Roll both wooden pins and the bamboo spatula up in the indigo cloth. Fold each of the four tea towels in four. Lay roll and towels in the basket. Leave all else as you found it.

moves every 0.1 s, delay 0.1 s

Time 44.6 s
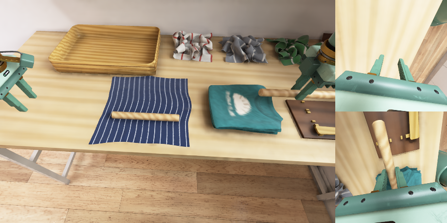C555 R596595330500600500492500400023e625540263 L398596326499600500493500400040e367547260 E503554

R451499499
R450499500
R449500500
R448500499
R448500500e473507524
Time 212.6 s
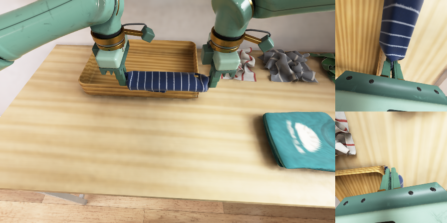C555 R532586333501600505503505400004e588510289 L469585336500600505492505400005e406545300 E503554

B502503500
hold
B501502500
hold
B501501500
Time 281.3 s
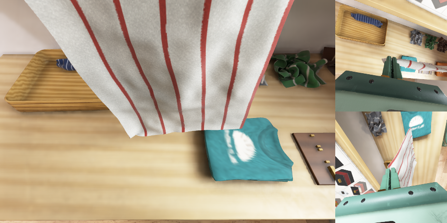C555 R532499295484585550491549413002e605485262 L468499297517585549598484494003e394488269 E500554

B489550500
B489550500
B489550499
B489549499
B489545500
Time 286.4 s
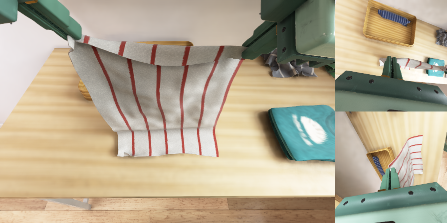C555 R531539305488586550492549413002e609502274 L467532306514586550599487495003e388500274 E500554

R500520520 L500521521e501521514
R500520520499499500500 L500521520499500500500
R500520520498499500500 L499521519498500500500
R500520520498500500500 L499521520498500500500
R500521520498500500500 L500521521498500500500
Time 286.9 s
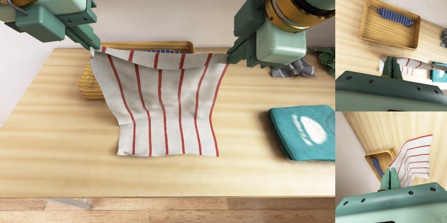C555 R531551317487587548492547412002e609510278 L467544318514587547599487496003e389510281 E500554

R500521521498500500500 L500521521498500500500
R500521521498500500500 L500521521498500500500
R500520521498500500500 L499521521498500500500
R499520522498500501500 L499521521497501500500
R500521522498500501500 L500521521497501500500
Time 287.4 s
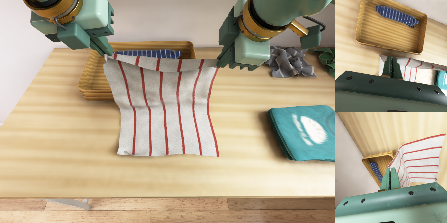C555 R531563329487589543492543410002e607517283 L467556330514589543599487496003e391520286 E500554

R500520521498499500500 L500520520498500500500
R500511512 L500512512
R500502503500500500500
L500498499
hold
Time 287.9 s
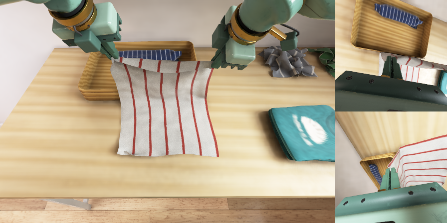C555 R531570336487590541493540409002e605522286 L468563337514591540599487496003e393526289 E500554

hold
hold
R499499499
hold
hold
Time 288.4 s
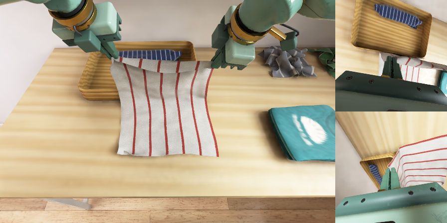C555 R531570336487590541493540409002e605522286 L468563337514590540599487496003e393526289 E500554

hold
hold
hold
hold
hold
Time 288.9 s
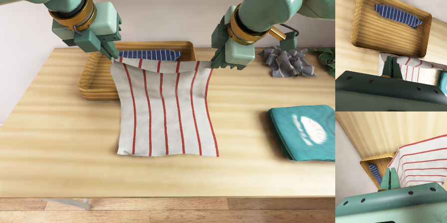C555 R531570336487590541493540409002e605522286 L468563337514590540599487496003e393526289 E500554

hold
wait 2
R501508491498500500500 L501507490498500500500
R502516482496500500500 L503516480496500500500
R502519479495500500500 L503519476496500500500
R502520479495500500500 L503519476496501500500
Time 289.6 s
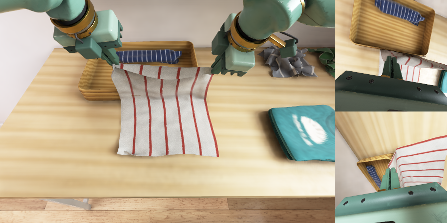C555 R531574333487591538493538408002e606524285 L468567333514592538599487496003e392527289 E500554

R502521479495500499500 L503520477495501500500
R502520479495499499500 L503521477495500500500
R502521478495499499500 L503522476495500501500
R502521478495500499500 L503521476495500501500
R502520480495500500500 L503521477495500500500
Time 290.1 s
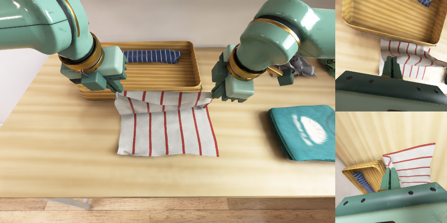C555 R532585321488595530494529405002e609529284 L469579320513595530599487497003e391531288 E500554

R502519482495500500500 L503521478495501500500e501513501
R503518484496500499500 L503519481496501501500e502512502
R502517485496500498500 L502519482496500502500
R502516486495500498500 L502518483495500502500
R502516487495500498500 L503517485495500501500
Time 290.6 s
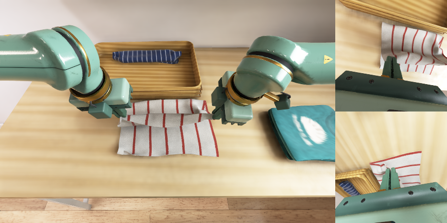C555 R533596312489597522494521402002e610534284 L471590309511597522599489497003e392536289 E500554

R502515488495500499500 L503517485495500501500
R502513489495500499500 L503516486495500501500
R502511490496500499500 L502515487496500502500
R501510491496500498500 L501515488496500502500
R501509491496499498500 L502513489496500501500
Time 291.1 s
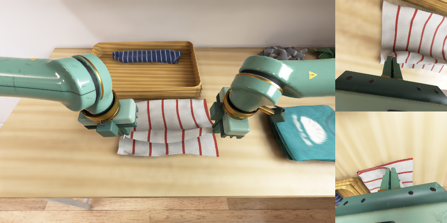C555 R534604305492599513494513401002e609538284 L472600301508599513600492498003e394541291 E500554

R501509491496499499500 L502513490496500501500
R501508492496500499500 L501513490496501502500
R501506494497500498500 L501511492497500501500
R500503496498500499500 L500506495498500500500
hold
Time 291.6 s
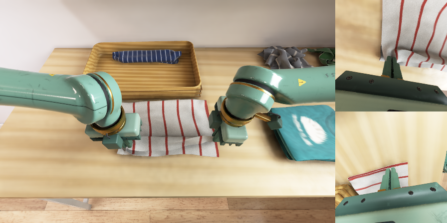C555 R535609301495600506495506400002e608540285 L472607296506600506600494499003e397545292 E500554

hold
hold
R501503497499500498500 L501505497499500502500
R501507494497500497500 L501509495498500504500
R500506494497500496500 L500508496497500504500
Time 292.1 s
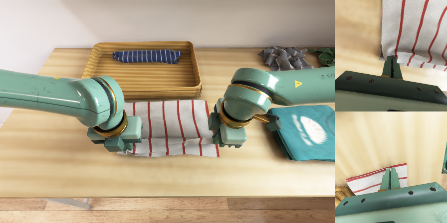C555 R535611300497600504495504400002e607541286 L473609295504600504600496498003e398545293 E500554

R500503495497500497520 L500505497497500504519
R500501496498500498500 L500502497
R501500496499500499536 L500500499500500500530
R500499497 L499499500500500500500
R500497498 L498498499
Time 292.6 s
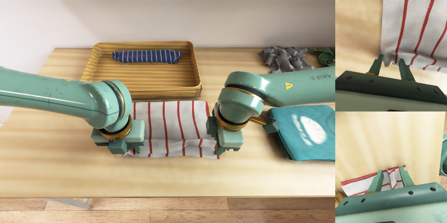C555 R535612298500600500495500400044e605541288 L472611294500600501600500499044e401546294 E500554

R501494499500498500500 L497495499
R502490500500496500500 L496491499
R503486501500496500500 L496488498
R504483502500495500500 L496486498
R505483503500492500500 L496486499
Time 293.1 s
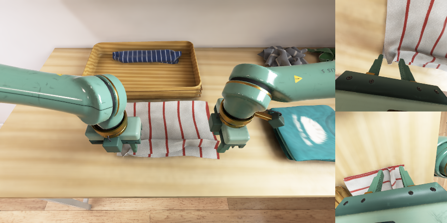C555 R536607298500600500501500400044e606538287 L471607293499600501600501499044e399543294 E500554

R505484506500488500497 L496486499500500500497
R506484509500486500500 L497487498
R508483511500487500500 L498487498
R509482513500487500500 L499486499
R509483515500487500500 L499487499e498494499
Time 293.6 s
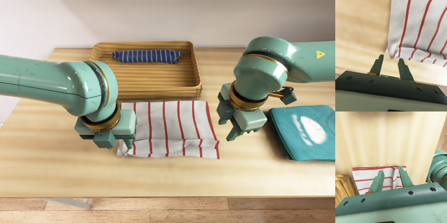C555 R540598303500600500524500403041e609531285 L469600293499600501600501499041e397537293 E500554

R506490510500492500500 L499492499
hold
hold
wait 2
R493505495500506500491 L501499500
R487511491500512500483 L501499501500500500503
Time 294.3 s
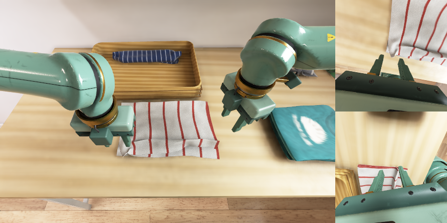C555 R542594306500600500533500406041e610528283 L469597292499600501600501499041e396535292 E500554

R485513491500514500500 L501499501
R486513492500514500492 L502498500
R488512493500513500500 L504498500
R490512494500512500500 L504499500500500499500
R491511494500509500500 L504500501
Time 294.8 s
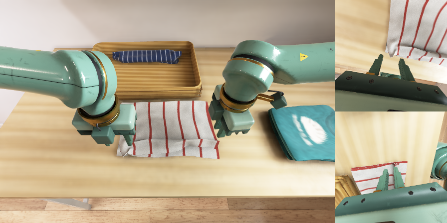C555 R534601302500600500509500400016e604534288 L470596293499600501600501499044e398535293 E500554

R491510495501505500500 L505500501500500500503
R493510496500502500500 L506500501
R495510497500501500500 L505499501
R497510498500501500500 L504500500
R499510499 L504500500
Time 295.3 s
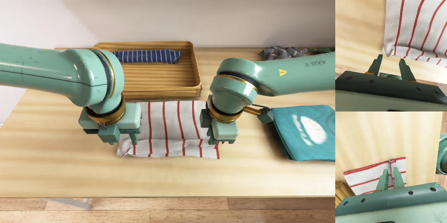C555 R530608300501600500499500400016e600538291 L472596294500600500600500499047e400535295 E500554

R500510500 L503501501
R500509499 L502501501
R500505499 L501500500
R500501500501500500497
hold
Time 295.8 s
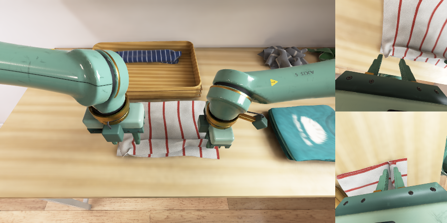C555 R530613300501600499499499400016e600541291 L474597294500600500600500499047e402535295 E500554

hold
R500500499
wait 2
R500499499500500500503
hold
R500499500500500500497
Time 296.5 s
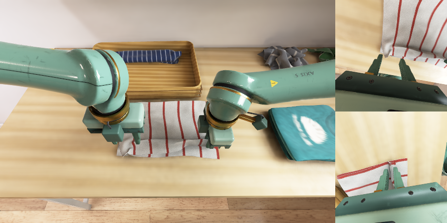C555 R530613300501600500499500400016e600541291 L474597294500600500600500499047e402535295 E500554

R500500500
hold
R500501499
R500501499
R500501499500500500509
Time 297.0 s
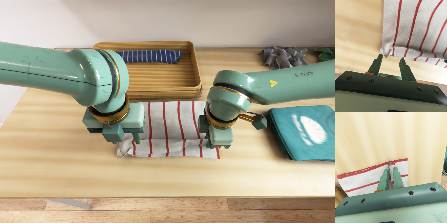C555 R530613300501600500499500400013e600541291 L474597294500600500600500499047e402535295 E500554

R500501497
R500501496500500500516
R500501496
R500501496500500500507
R501501495
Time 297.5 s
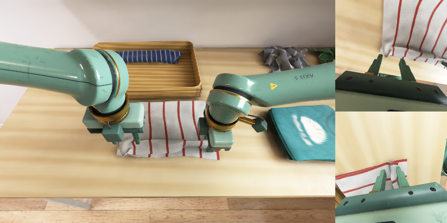C555 R530614298501600500499500400029e600542291 L474597294500600500600500499047e402535295 E500554

R501502495500500500507
R500501495
R500501496
hold
hold
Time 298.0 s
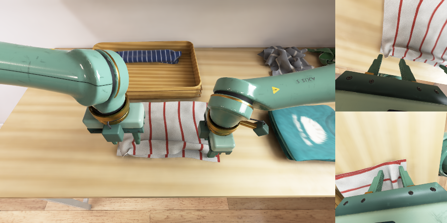C555 R530614296501600500499500400043e600542291 L474597294500600500600500499047e402535295 E500554

hold
R500496499
R500493499
R500490499499500501500
R500488500499499501503
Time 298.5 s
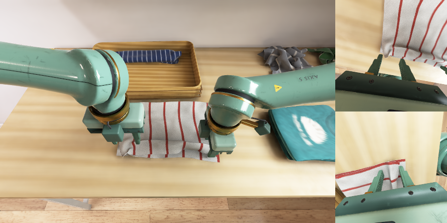C555 R530612296500600500499500400043e600541291 L474597294500600500600500499047e402535295 E500554

R499485504500495500503
R499482509500491500500
R499481516500490500500
R500481519500490500500
R500487512500493500500
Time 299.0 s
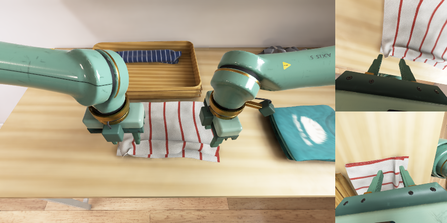C555 R530603301500600500512500401046e601535291 L474597294500600500600500499047e402535295 E500554

hold
hold
R500500500
R499499502500499500500
R497498510500493500500 L502500500
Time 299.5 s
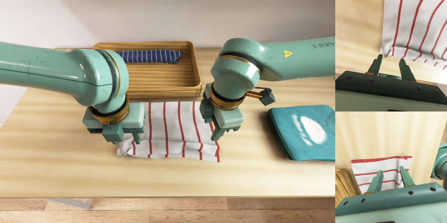C555 R530601304500600500516500401046e600533291 L474597294500600500600500499047e402535295 E500554

R494496520500486500500 L504500500
R493496524500482500500 L505500500
R492496524500482500500 L505500500
R491497522500482500500 L506500499
R490498520500482500500 L507500499
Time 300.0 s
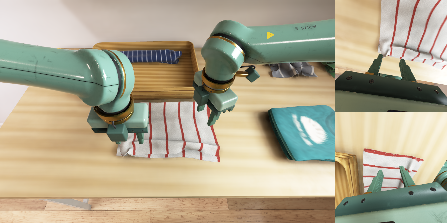C555 R526599315500600499544499410046e595530293 L476597294500600500600500498047e404535297 E500554

R490498519501482501500 L507500500499499499500
R489498518501482501500 L508500500
R489499516501482500500 L509500500500500500500
R488499514500482500500 L509500500
R487500513500483501500 L511501500
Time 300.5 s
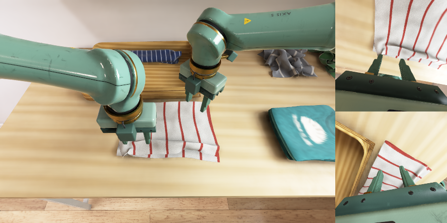C555 R520598325500600500572500431046e587528297 L481597294500600500600500499047e408535298 E500554

R485500511499483501500 L512501500501499500500
R483501510499483500500 L514502500
R480502510499483501500 L516503501502499499500
R480504510499483501500 L517504501
R480504509499483501500 L518504501502499500500
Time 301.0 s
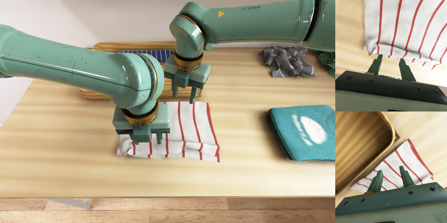C555 R511599332499600497591499458046e576528300 L488599295500600502600500501047e415535301 E500554

R481504507499483501500 L517505500
R483505506499483501500 L516506500501499500500e515508504
R486506504500484500500 L513506500501499499500
R490506502500485500500 L510506501502499499500
R492507501500489501500 L508507500
